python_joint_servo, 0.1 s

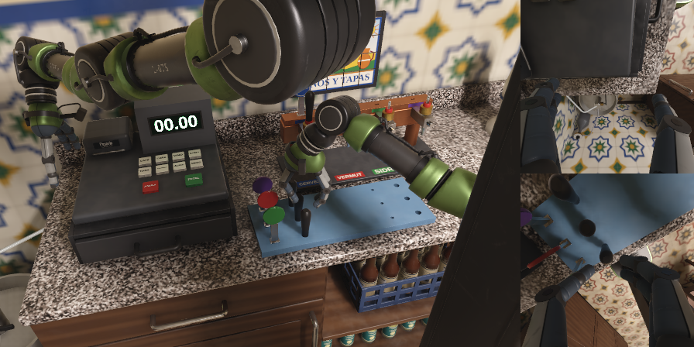R joints -38 5 104 17 -76 154, 427 87 1045, -3 -5 -100, -42 -91 5, 35, tips 0 -27 146, 12 25 147, -12 26 147. L joints 35 63 24 -29 -116 -48, 580 628 1149, 0 0 -100, -99 12 0, 126, tips 0 75 145, 12 -74 147, -12 -74 147. Torso joints 825. Base. Camera -289 327 1687, 79 -15 -60, -21 -98 -4
right.servo_j([-0.666, 0.090, 1.812, 0.289, -1.321, 2.682])
right.gripper.move(0.035)
right.move_thumb(0.000, -0.027, 0.146)
right.move_index(0.012, 0.025, 0.147)
right.move_middle(-0.012, 0.026, 0.147)
left.servo_j([0.610, 1.101, 0.418, -0.497, -2.023, -0.834])
left.gripper.move(0.126)
left.move_thumb(0.000, 0.075, 0.145)
left.move_index(0.012, -0.074, 0.147)
left.move_middle(-0.012, -0.074, 0.147)
torso.move(0.825)
base.move(0.000, 0.000, 0.000)

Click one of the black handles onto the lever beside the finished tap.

right.servo_j([-0.672, 0.091, 1.809, 0.288, -1.315, 2.688])
right.move_index(0.012, 0.026, 0.147)
left.servo_j([0.609, 1.101, 0.419, -0.497, -2.023, -0.835])
